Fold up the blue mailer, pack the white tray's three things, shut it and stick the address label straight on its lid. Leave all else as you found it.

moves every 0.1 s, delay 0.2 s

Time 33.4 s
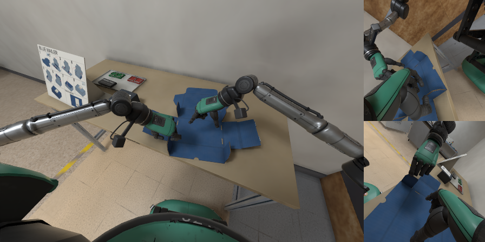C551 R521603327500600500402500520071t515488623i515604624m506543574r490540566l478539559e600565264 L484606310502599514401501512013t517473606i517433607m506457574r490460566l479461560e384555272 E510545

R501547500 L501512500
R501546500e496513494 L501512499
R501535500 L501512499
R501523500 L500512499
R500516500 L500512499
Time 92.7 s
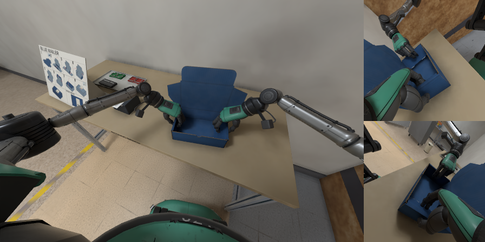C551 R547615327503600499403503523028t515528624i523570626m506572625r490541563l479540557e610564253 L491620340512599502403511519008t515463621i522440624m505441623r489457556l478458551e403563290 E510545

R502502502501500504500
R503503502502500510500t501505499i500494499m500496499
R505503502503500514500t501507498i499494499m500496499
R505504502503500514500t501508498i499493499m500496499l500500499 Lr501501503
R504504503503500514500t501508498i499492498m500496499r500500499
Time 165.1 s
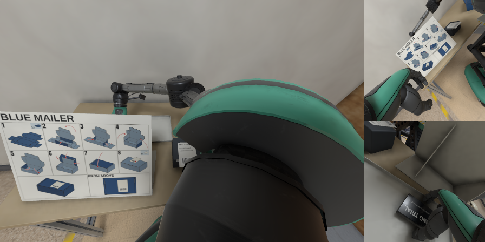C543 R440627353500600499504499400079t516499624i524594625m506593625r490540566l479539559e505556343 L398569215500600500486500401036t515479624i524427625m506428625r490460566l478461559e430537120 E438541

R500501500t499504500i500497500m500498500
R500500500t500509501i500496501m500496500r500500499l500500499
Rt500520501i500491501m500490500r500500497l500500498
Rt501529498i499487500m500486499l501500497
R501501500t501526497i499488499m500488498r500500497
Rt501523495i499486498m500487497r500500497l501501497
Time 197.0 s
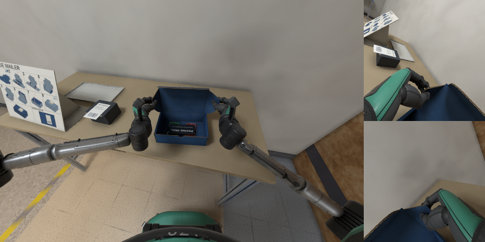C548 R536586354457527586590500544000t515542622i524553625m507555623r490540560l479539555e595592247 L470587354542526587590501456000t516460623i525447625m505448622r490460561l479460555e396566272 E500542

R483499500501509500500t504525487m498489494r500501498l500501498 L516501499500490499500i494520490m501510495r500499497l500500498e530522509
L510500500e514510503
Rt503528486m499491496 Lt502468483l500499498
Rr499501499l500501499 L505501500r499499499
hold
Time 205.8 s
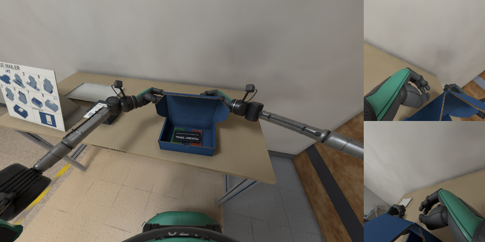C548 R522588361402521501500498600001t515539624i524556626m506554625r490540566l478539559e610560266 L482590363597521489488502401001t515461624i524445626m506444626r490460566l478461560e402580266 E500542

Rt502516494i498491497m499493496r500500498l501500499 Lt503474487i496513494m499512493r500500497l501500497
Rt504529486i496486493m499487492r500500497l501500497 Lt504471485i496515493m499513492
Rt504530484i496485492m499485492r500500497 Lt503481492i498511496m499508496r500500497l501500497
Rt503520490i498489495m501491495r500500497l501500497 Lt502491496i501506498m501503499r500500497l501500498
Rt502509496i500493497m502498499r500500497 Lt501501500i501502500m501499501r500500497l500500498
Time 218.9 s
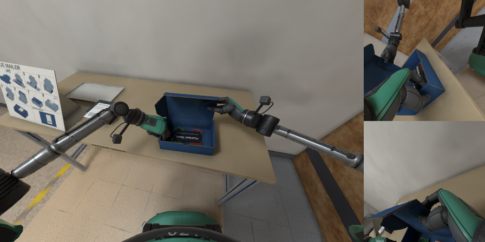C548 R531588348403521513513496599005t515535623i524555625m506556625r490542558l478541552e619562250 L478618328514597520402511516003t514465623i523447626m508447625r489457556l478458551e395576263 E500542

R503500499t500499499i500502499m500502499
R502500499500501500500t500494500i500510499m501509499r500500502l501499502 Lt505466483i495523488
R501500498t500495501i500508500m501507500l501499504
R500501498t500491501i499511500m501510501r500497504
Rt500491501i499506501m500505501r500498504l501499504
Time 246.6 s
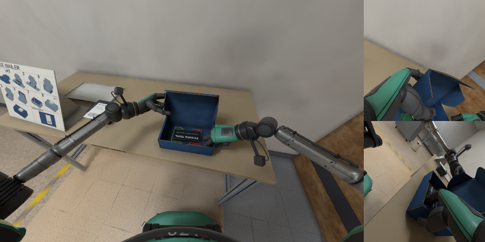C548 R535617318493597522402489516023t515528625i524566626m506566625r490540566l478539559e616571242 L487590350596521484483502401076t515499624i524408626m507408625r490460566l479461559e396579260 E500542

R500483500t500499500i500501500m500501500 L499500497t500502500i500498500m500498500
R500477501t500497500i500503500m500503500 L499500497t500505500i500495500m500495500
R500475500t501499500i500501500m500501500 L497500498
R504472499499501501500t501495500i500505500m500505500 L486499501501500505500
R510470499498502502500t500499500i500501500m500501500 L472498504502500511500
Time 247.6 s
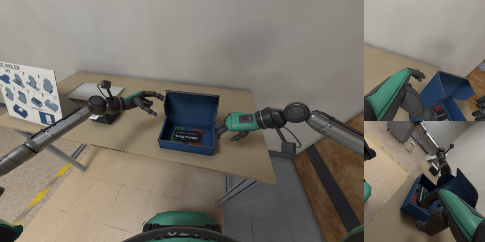C548 R548600316488598513405485528039t515520625i524574626m506574625r490540566l478539559e624557237 L471589351589544485483501401089t515505624i524402626m507402625r490460566l479461559e387568259 E500542

R516502518488512508500t500499500i500500499m500501500 L495467512501501520500e497469520
R511503521488512508500t500494500i500505500m500505500 L503458515500501520500e504470526
R509503522488512508500t500498500i500501500m500501500 L506455515500501520500e510473529
R508503523488513508500t500493500i500506500m500506500 L507454514500501519500e515475531
R508504523488513507500t500499500i500501500m500501500 L507454514500501519500
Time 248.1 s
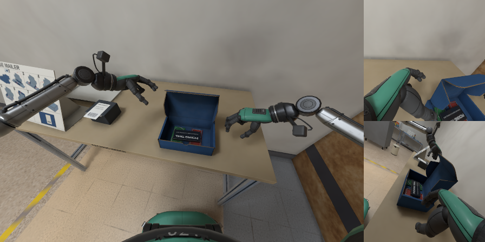C548 R556601325475597497416480550050t515514625i524579626m506580625r490540566l478539559e622561239 L467574357569571485481497402089t515505624i524402626m507402625r490460566l479461559e387554268 E500542

R509503523488513507500t500494500i500506500m500506500 L512459513500502519500
R509503522488512508500t500498500i500502500m500502500 L518465510500502520500
R507505521488512508500t500493500i500507500m500507500 L532478505500502519500
R504506519489513507500t500497500i500503500m500502500 L544489501500501519500
R499507516489513507500t500493500i500507500m500507500 L552499498500501519500
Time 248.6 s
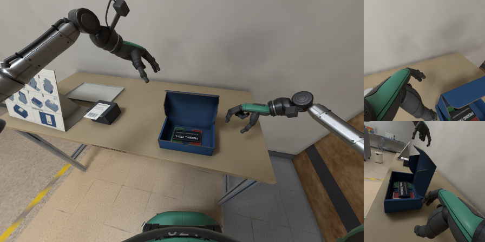C548 R560603335459590484432482571062t515508625i524585626m506586625r490540566l478539559e617568247 L474557363542589483481491402089t515505624i524402626m507402625r490460566l479461559e399542284 E500542

R495509513489512507500t500497500i500503500m500503500 L553501497501501518500e546479527
R491510510490511507500t500493500i500506500m500506500 L554504495501502518500e549479523
R487511507491511506500t500496500 L553506495500502517500e552481519
R484513505491511506500t500494500i500506500m500506500 L552511493500501517500
R482514504490510507500 L549514493500501515500
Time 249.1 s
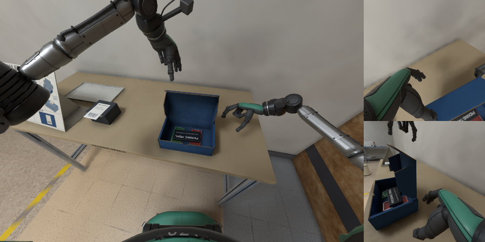C548 R556607342445580478451490586079t515499625i524594626m506594625r490540566l478539559e613572251 L499558361512598482482485403089t515505624i524402626m507402625r490460566l479461559e423532297 E500542

R482513505490510507500t501495500i500504500m500505500 L533510494501501510500
R482513504490510506500 L514504497
R487508503494507504500 L500500500
hold
R499500500500501500500 L499500500500500500500
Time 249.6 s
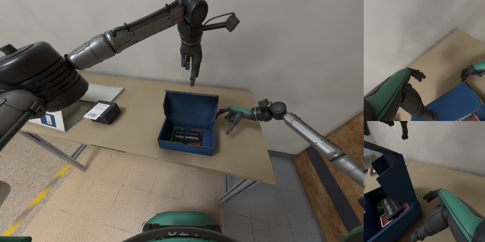C548 R547613344433570475466500594092t515493625i524600626m506600626r490540566l478539559e609576252 L512562359497599483483483403089t515505624i524402626m507402625r490460566l479461559e438529300 E500542

hold
hold
hold
Lt500501500i499498500m499499500r500500503l500501501
Lt500504499i498495499m499496500r499501521l502504511
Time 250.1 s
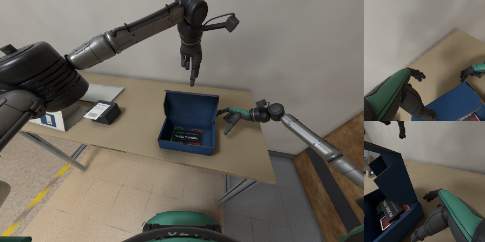C548 R547613344432570476467500594092t515493625i524600626m507600626r490540566l478539559e609576252 L512562359497598483483483403089t515505624i524402626m507402625r490460566l479461559e438529300 E500542

Lt500506499i498494499m498494500r496476549l499493535
Lt500506499i498495499m498493500r497447551l495461546
Lr498436529l491435528
Lr501462506l494451508
Lr501483498l499474495
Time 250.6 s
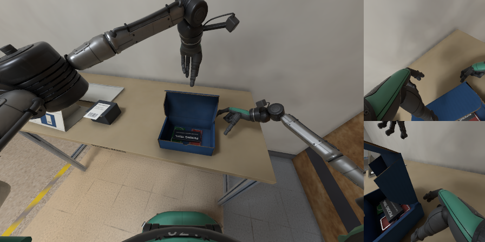C548 R547613344432570476467500594092t515493625i524600626m507600626r490540566l478539559e609576252 L512562359497598483483483403096t515512623i521394624m504394625r487412624l474424609e438529300 E500542

Lr500493498l501492497
R496503499 Lt501498501i500501501m500501500r500497499l500496498
R488509496500501500500 L500500499t501492502i500504501m500502500
R482514493 L500500498t500496501m500504500r500503500l499500500
R481514492 L500501498499500500500t500492502i500506502m500504500l500501501
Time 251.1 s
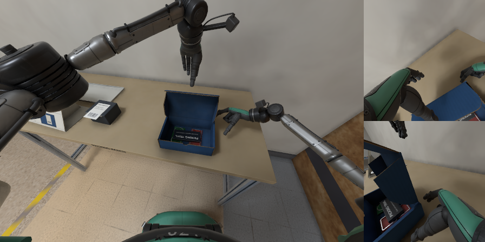C548 R545615343432570476467500594092t515493625i524600626m507600626r490540566l478539559e609577252 L512562359497599483483483403096t515510624i521396625m504394625r488395622l472398603e438529300 E500542

R486510492500501500500 Lt500499500i500503500m500501500
R492506492 L500501499499501500500i500501500m500501500r500503500l501502501
R497502493 L500500498t500492502i500504501m500503501r500505500l500503501
L500500498t500501500i500501500m500502500r500502500
L500500498t500500499i500503500m500504500r500504500l500502501
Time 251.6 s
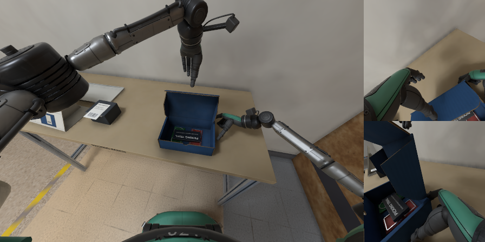C548 R539619340432570477468500595092t515493625i524601626m507600626r490540566l478539559e608579249 L512563358497598482482481403089t515504625i521401626m504398626r488400621l472402605e438530300 E500542

Ri500499500 L499501499499500500500i500501499m500504499
L499503497t500499499i500502499m500504500r500505500l500501500
L499506494497500501500t500496500i500503500m500505500
L499509492496500501500t500495500i500505500m500505500r500505500l500503501
L498511491496500501500t500495500m500505500
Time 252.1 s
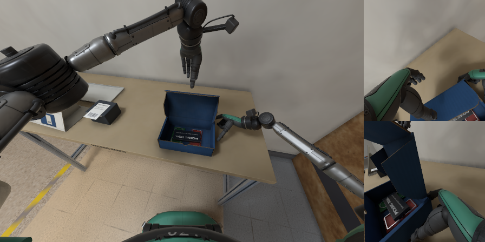C548 R539619339432570477468500595092t515493625i524600625m507600626r490540566l478539559e608579249 L512564357496598480483480404082t515502624i521406625m504405625r488406621l473408608e438530300 E500542

L498512491496500501500t500495500i500504500m500505500r500504500l499500500
L498513491495500501500t500494500m500502500
L498513492493500501500t500485500i500508500m500504500r500502500l499499500
L498515492492500501500t501475498i500513499m500507499
L499516493493500501500t501477497i500513499m500509499r500503500l500501500
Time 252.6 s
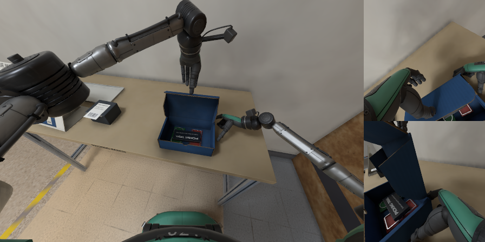C548 R539619339432570477468500595092t515493625i524600625m507600626r490540566l478539559e608579249 L511570352495596472483471406065t515492625i521413626m504411625r488411621l473412610e437533300 E500542

L499517493494500501500t499508500i500497500m500501500l499499499
Ri500499500 L499516494496500501500i500495501m500500501r500505500l500501500
L499513495t499517501l500501500e497503500
L499509496t499506500i500502500m500503500r499504500l500505500
L499508497t500501500
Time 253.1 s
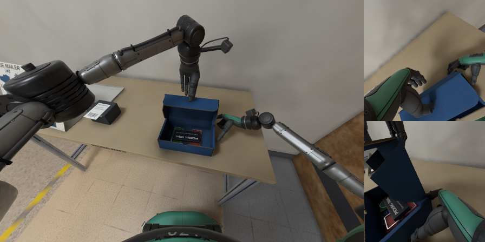C548 R539619339432570477468500595092t515493625i524600625m507600626r490540566l478539559e608579249 L510577349493593463484462409059t515492624i521418626m504417625r488416621l472412609e437537300 E500542

L499508498t500496500i500504500m500504500r500504500l500503500
L499507499500500500500t500496500i500501500m500501500r500506500l500505500
L499507499499500500500t501490500i500503500m500501500l500506500
L500507499l500504500
L500506499
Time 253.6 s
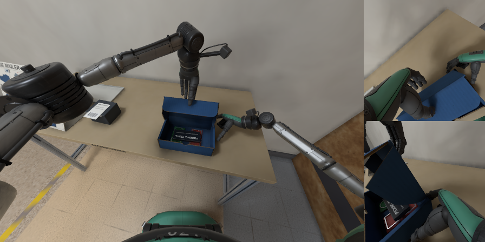C548 R539619339432570477468500595092t515493625i524600625m507600626r490540566l478539559e609578249 L510580348493592462484461409059t515495624i521421626m504420625r487423621l472421609e437538300 E500542

hold
hold
hold
hold
hold
hold
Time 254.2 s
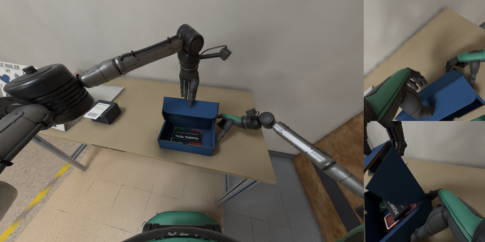C548 R539619339432570477468500595092t515493625i524600625m507600626r490540566l478539559e609578249 L510581347493592461483461410055t515492624i521423626m504421625r487424621l472422609e437538300 E500542

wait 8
Ri500500501
hold
Ri500499500
hold
hold
hold
hold
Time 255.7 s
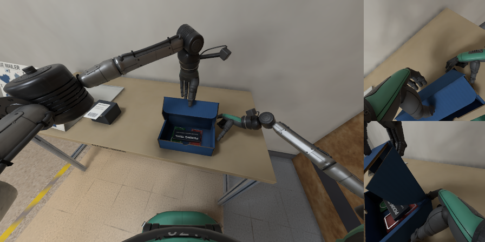C548 R539619339432570477468500595092t515493625i524600625m507600626r490540566l478539559e609578249 L510581347493592461483461410055t515492624i521423626m504421625r487424621l472422609e437538300 E500542

hold
hold
hold
hold
hold
hold
hold
hold
Ri500499500
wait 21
L497510490507500499500
L495516479514500498500
L494521472518501497500
L494520473519501497500
L495519477519500497500t500491501
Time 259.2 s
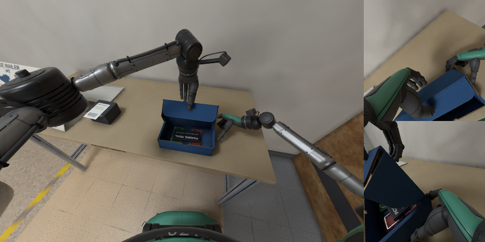C548 R539619339432570477468500595092t515493625i524600625m507600626r490540566l478539559e608578249 L509584342495596472483472406056t515493624i521423626m504421625r487424621l472422609e427541298 E500542

L496517482519500496500t500489501i500501500
L497515484519500496500t500487499i500505499m500504499r500503500l500503500e481507492
L497515484520500496500t500488499r500504500l500504500
L497515484520500497500t500494499m500503500r500504500
L497516485519500496500t500496500r500501500
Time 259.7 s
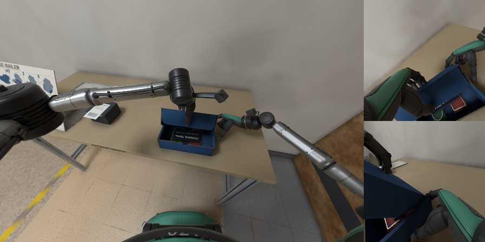C548 R539619339432570477468500595092t515493625i524600625m507600626r490540566l478539559e609578249 L507592333501600504482504402048t515486624i521424625m504423625r487425622l472424609e416545294 E500542

L498516486519500496500r500502500
L498517487518500496500t500494500i500506500m500503500l500503500
L498516489518500497500
L498516490517500497500e501514496
L499516491516500497500
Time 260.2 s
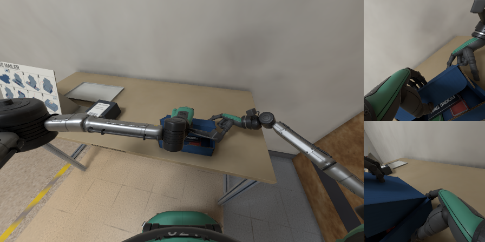C548 R539619339432570477468500595092t515493625i524600625m507600626r490540566l478539559e609578249 L506599327507593536483537409047t515486624i521425625m504424625r487426622l472428609e413554290 E500542

L499516492515500497500t500493499i500506499m500503499
L499511494510500498500
hold
hold
hold
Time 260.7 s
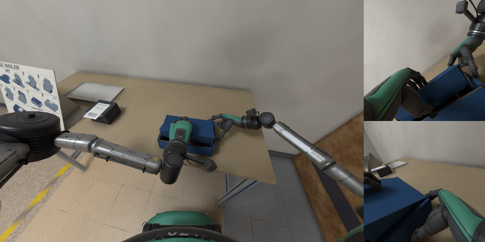C548 R539619339432570477468500595091t515493625i524600625m507600626r490540566l478539559e609578249 L506605324511582556485557419046t515486624i521425626m504425625r487427622l472429609e414559289 E500542

L500500499496500501500
L500500498493500501500t500495500i500504499m500502500
L500500498491500501500t500498500i500501500m500501500r500501500
L499501497490500502500t500501500i500499500m500499500r500499500l500499500
L499500498489500502500i500499500r500498500l500498500
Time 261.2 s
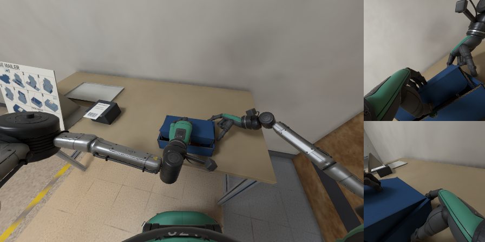C548 R539619339432570477468500595091t515493625i524600625m507600626r490540566l478539559e609578249 L506605324510586550484551415048t515487624i521424626m504424625r487427622l472429609e413559289 E500542

L499500498489500502500t500499500e499492502
L499499498491500502500t500498500i500501500m500501500r500499500l500498500
L500499498492500501500t500501500i500497500m500497500r500495500l500495500
L500500497493500501500t500502500i500493500m500496500r500490500l501489500
L499500497493500501500t500501500m500496499r500492500l501491500
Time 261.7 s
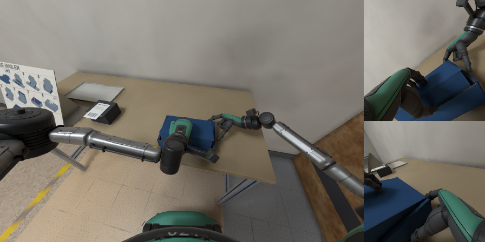C548 R539619339432570477468500595091t515493625i524600625m507600626r490540566l478539559e608578249 L505605322507593535483536408057t515491624i521420626m504419626r487423622l472425609e413556290 E500542

L499500497493500501500t500502500i500493499m500495499r500494499l501492500
L500500498494500501500i500494499m500496499r500496499l500493500
L500501498496500501500t500503500i499494499m500496500r500496500l500497500
L499502497t500503500i500497500m500496501r501497500l500496499
L499502497t500504500m500496501r501496500l500496499
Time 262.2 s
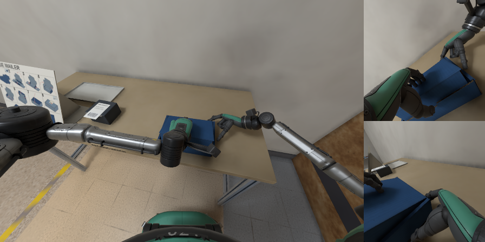C548 R539619339432570477468500595091t515493625i524600625m507600626r490540566l478539559e609578249 L505605320505596526482526405069t515494624i521409625m504410624r487412621l472411609e413555290 E500542

L499503497m500497501r500497500l500496499
L499503497t500504500i500499500m499496500r500496500l500496499
L499503496i500500501
Lm500499500
Lm500501501
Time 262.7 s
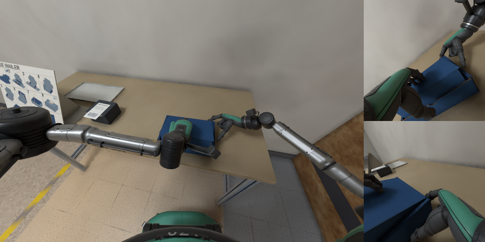C548 R539619339432570477468500595091t515493625i524600625m507600626r490540566l478539559e609578249 L505606319505597526482526405081t515499624i521404625m504403625r488407622l473407608e412556289 E500542

Li500504501m500503501
hold
Li500504500m500504500
L500501500i499504500m500504500
L500504499m500504500
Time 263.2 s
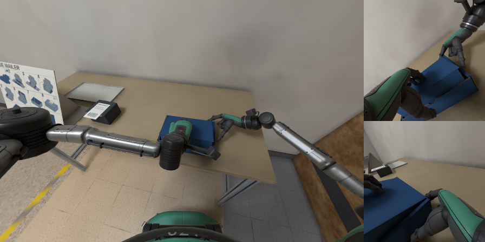C548 R539619339432570477468500595091t515493625i524600625m507600626r490540566l478539559e608578249 L505606319505597526482526405081t515500624i521405626m504404626r488406622l473407608e412556289 E500542

L500509497i500503500m500504500
L499512497i500503500
L499512497m500504499e501503499
L499512497m500504500e501502500
L500512498
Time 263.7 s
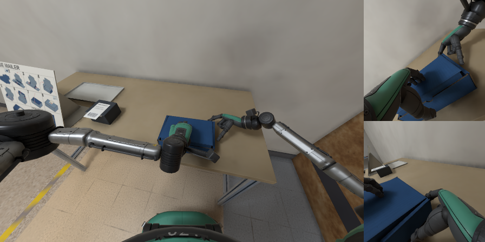C548 R539619339432570477468500595091t515493625i524600625m507600626r490540566l478539559e609578249 L504610318505597526482526405078t515500624i521408625m504406625r488406622l473406608e412557289 E500542

L500510498
Li500499500
Li500498500
R500500500 Li500498500
Lm501504501
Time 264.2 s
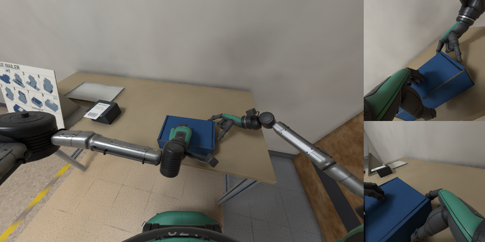C548 R539619339432570477468500595091t515493625i524600625m507600626r490540566l478539559e609578249 L504613317505596527482527405078t515500624i521407625m503406625r488406622l473406608e413558289 E500542

R501499503 L500499500
R504496510 L500485500m501505501
R508490515 L500469501
R512476511 L500459501m500499500e497481504
R515463504 L499463500e498481504
R516456500 L500477499m500497500
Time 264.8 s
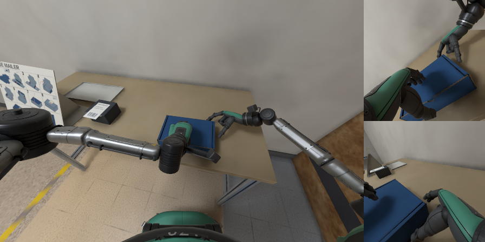C548 R542615343432569477468500595091t515493625i524600625m506600626r490540566l478539559e608577251 L504603317505597525482526405077t515500624i521407625m504410626r488406622l473406608e412554289 E500542

R514462498
R508477499
hold
R500499500500500501500
R500500500
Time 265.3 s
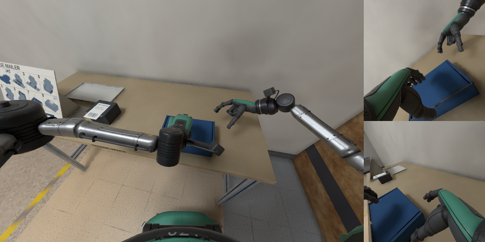C548 R547600343432570477468500595091t515493625i524600625m506600626r490540566l478539559e613572251 L504598317505597525482526405078t515500624i521407625m504407626r488406622l473406608e412552290 E500542

hold
Li500499500m500502499
Lt500504500i498495500m500518494r500511499l500502501
Lt500508500i496491500m500536480r500534489l503525502
Lt500510499i495490499m501543459r502549466l506550486
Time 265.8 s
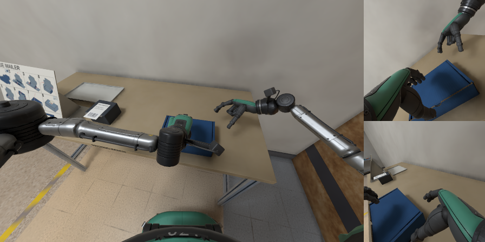C548 R547600343432569477468500595091t515493625i524600625m506600626r490540566l478539559e613572251 L504598317505597525482526405077t515501624i520405625m504414624r488409621l473407608e412552290 E500542

Lt501508498m502527460r503538453l506548462
Lm501511476r502516460l504525453
Ll500504469
Lm500501495r500500494
Lr500500498l500499497
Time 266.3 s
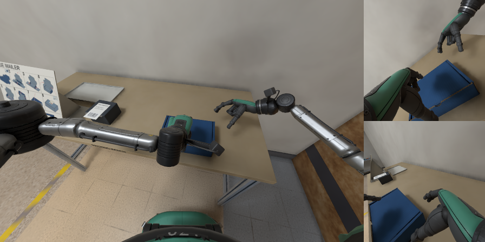C548 R547600343432569477468500595091t515493625i524600625m506600626r490540566l478539559e613572251 L504598317505597525482526405071t515512623i515396624m506457579r490460568l479462563e412552290 E500542

Ll501500498
Lr500500499
hold
Lt500496501i500501500
L490496510502501499500t500492502i500505501
L475492523504503498500t500491502i500506501
L464488532506505497500t500492501i500507500
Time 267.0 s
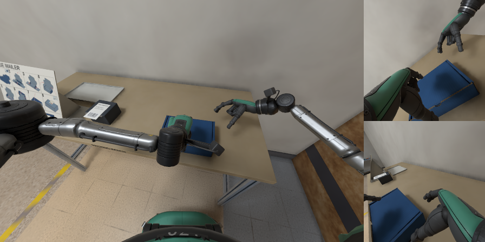C548 R547600343432569477468500595091t515493625i524600625m506600626r490540566l478539559e613572251 L504598317505597525482526405067t515510623i515399625m506457575r490460566l479461559e410551290 E500542

L461488534506505497500t499494500i499505498
L461488533506505497500t499490500e462485469
L460489532506505497500t500489500i500506499e464487466
L458490529507505497500t500495500e467487464
L456493527507505497500t500501500i500502500
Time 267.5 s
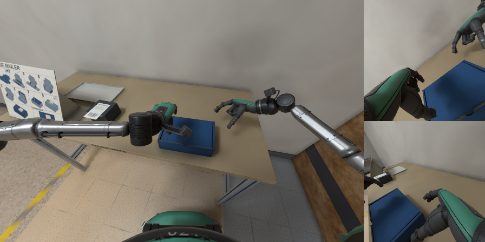C548 R547600343432569477468500595091t515493625i524600625m506600626r490540566l478539559e613572251 L487592334512593534476536410048t515496625i515411625m506457575r490460566l479461559e390545275 E500542

L454494524507506497500t500497500i500503500
L453494523507506496500t501489500i501511500m500500499r500500499l500499499
L452495520507506496500t500501500i500501500l500499500
L451497517507506496500t500500499i500498500m501500500r500500501
L450500513508505497500r500500501l500500501
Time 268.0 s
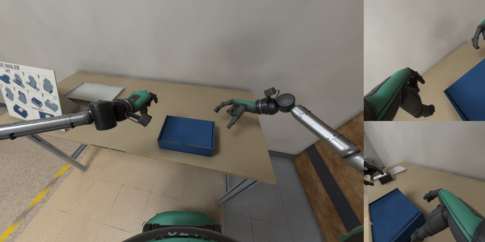C548 R547600343432569477468500595091t515493625i524600625m506600626r490540566l478539559e613572251 L465588347520588543470548417033t515487625i516421625m506457574r490460566l479461559e377541256 E500542

L449501511508505496500t500499500
L460501507506505497500
L476501503m499500500
L489500501502502499500
L491500501
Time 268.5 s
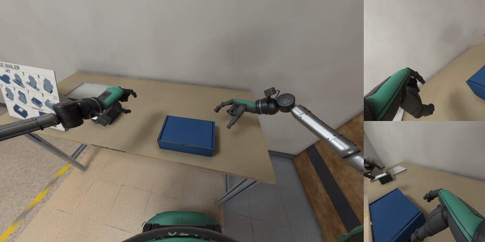C548 R548600343432569477468500595091t515493625i524600625m506600626r490540566l478539559e613572251 L442588353529581551465558427038t515489624i515417625m507457574r490460566l479461560e373540244 E500542

L491501501501501499500
L491500501502501499500
L491500500
L490500500501501499500
L492499501502501499500
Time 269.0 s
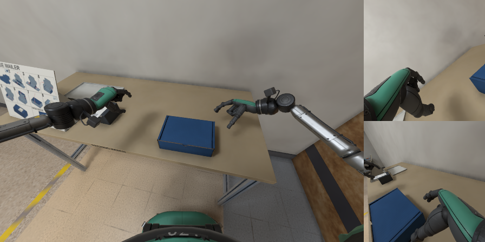C548 R547600343432569477468500595091t515493625i524600625m506600626r490540566l478539559e613572251 L437589353531579552465561429037t515489625i515417625m506457574r490460566l479461560e373542241 E500542

L493501500
L491501501502501500500
L488501501502502500500
L485503499502502499500e502520489
L483502498e502520487
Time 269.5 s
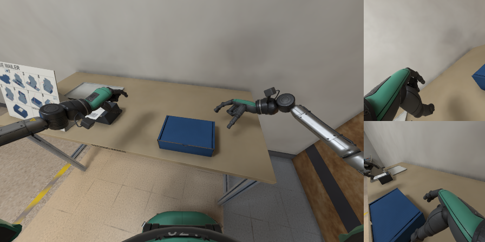C548 R547600343432569477468500595091t515493625i524600625m506600626r490540566l478539559e613572251 L433589354532578553464562431037t515489625i515417625m506457574r490460566l479461560e373546238 E500542

Re502496501 L482503498502501499500e502517489
L484502499502502499500e503515492
L484501500502502499500e503513493
L478504498503502499500e505519491
L465506496505503498500
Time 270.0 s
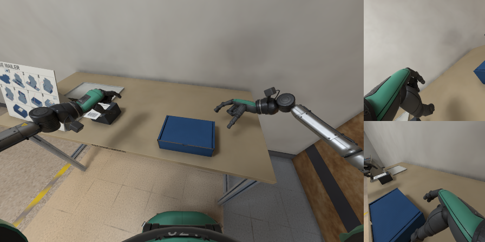C548 R548600343432569477468500595091t515493625i524600625m506600626r490540566l478539559e613571251 L425590353536576555463565434037t515489625i515417625m506457574r490460566l479461560e374555233 E500542

L453509492506505497500
L449511489506505497500
L450512487506505497500
L451513485506505497500
L451513484506505497500
